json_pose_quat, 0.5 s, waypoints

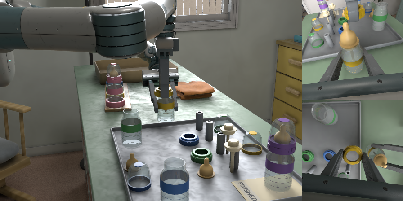R 575 -245 135, 0 0 -100, 25 97 0, 55. L 609 -164 51, -13 -86 -50, -99 15 0, 55. Base. Camera 260 -1221 442, 26 91 -31, 96 -28 -2
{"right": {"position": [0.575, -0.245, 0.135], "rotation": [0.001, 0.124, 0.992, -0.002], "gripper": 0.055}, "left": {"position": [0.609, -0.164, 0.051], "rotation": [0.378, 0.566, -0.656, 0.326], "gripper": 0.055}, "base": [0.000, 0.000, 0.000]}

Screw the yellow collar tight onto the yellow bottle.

{"right": {"position": [0.588, -0.211, 0.173], "rotation": [0.000, -0.085, 0.996, 0.000], "gripper": 0.047}, "left": {"position": [0.608, -0.164, 0.051], "rotation": [0.378, 0.565, -0.656, 0.327], "gripper": 0.050}}
